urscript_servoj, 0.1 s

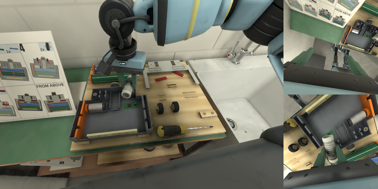R joints 139 17 -100 96 -72 84 -79, 475 -27 122, 0 0 -100, 40 92 0, 31. L joints 162 58 -89 115 128 -113 65, 358 278 311, 0 0 -100, 0 -100 0, 110. Torso joints 376. Base. Head -12 52. Camera 199 -16 411, 60 -13 -79, -21 -98 0
servoj([2.4227, 0.2908, -1.7415, 1.6834, -1.2511, 1.4737, -1.3867]) # right
rq_move(182) # right
servoj([2.8217, 1.0110, -1.5498, 1.9998, 2.2361, -1.9663, 1.1312]) # left
rq_move(0) # left
set_torso([0.376])
set_base([0.000, 0.000, 0.0000])
set_head([-0.2100, 0.9066])

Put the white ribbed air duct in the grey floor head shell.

servoj([2.4056, 0.1906, -1.7294, 1.5905, -1.2515, 1.4791, -1.5330]) # right
rq_move(207) # right
servoj([2.8202, 1.0122, -1.5504, 2.0010, 2.2355, -1.9649, 1.1308]) # left
